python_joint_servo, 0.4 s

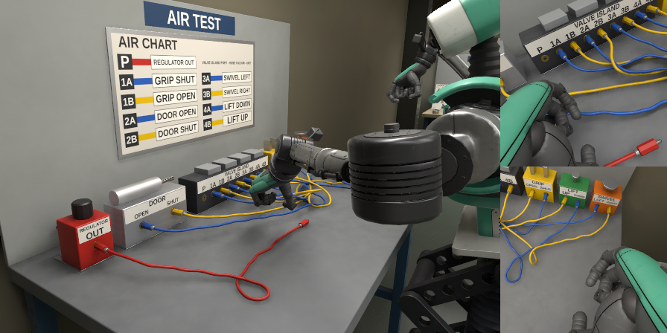R joints 141 109 -85 116 -74 108 -143, 309 -423 283, -18 40 -90, 93 -21 -29, 20, tips 16 22 106, 17 72 108, 6 43 74, -10 40 66, -22 40 59. L joints 107 84 -106 132 -110 42 -125, 450 183 71, -5 -38 -92, -99 14 -1, 21, tips 17 -22 106, 17 -72 107, 6 -44 74, -10 -40 66, -21 -39 60. Torso joints 197. Base. Camera 35 917 404, 54 -80 -27, -83 -56 0
right.servo_j([2.468, 1.897, -1.488, 2.031, -1.293, 1.885, -2.497])
right.gripper.move(0.020)
right.move_thumb(0.016, 0.022, 0.106)
right.move_index(0.017, 0.072, 0.108)
right.move_middle(0.006, 0.043, 0.074)
right.move_ring(-0.010, 0.040, 0.066)
right.move_little(-0.022, 0.040, 0.059)
left.servo_j([1.867, 1.470, -1.842, 2.311, -1.912, 0.729, -2.190])
left.gripper.move(0.021)
left.move_thumb(0.017, -0.022, 0.106)
left.move_index(0.017, -0.072, 0.107)
left.move_middle(0.006, -0.044, 0.074)
left.move_ring(-0.010, -0.040, 0.066)
left.move_little(-0.021, -0.039, 0.060)
torso.move(0.197)
base.move(0.000, 0.000, 0.000)

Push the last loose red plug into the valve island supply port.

right.servo_j([2.469, 1.897, -1.486, 2.032, -1.291, 1.887, -2.495])
right.gripper.move(0.021)
right.move_index(0.016, 0.072, 0.108)
right.move_middle(0.006, 0.044, 0.074)
right.move_little(-0.021, 0.039, 0.059)
left.servo_j([1.906, 1.369, -1.989, 2.365, -2.042, 0.646, -2.105])
left.move_index(0.016, -0.072, 0.107)
left.move_middle(0.007, -0.044, 0.075)
left.move_ring(-0.010, -0.040, 0.065)
